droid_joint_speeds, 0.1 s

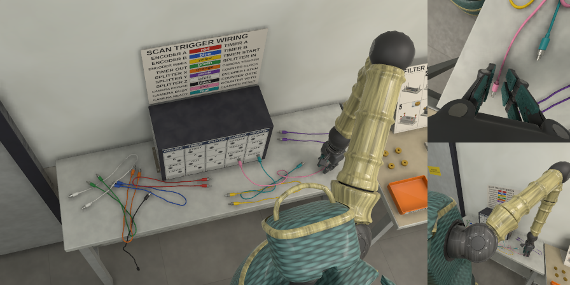R joints 141 44 -39 127 36 4 8, 333 -607 35, -1 -1 -100, 99 -17 0, 24. Torso joints 787. Base. Camera 11 339 1729, 36 -34 -87, -65 -76 3

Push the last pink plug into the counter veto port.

[-0.08, 0.11, 0.09, -0.04, -0.01, 0.09, -0.01, 0.78, 0.006, 0.000, 0.000, 0.00]
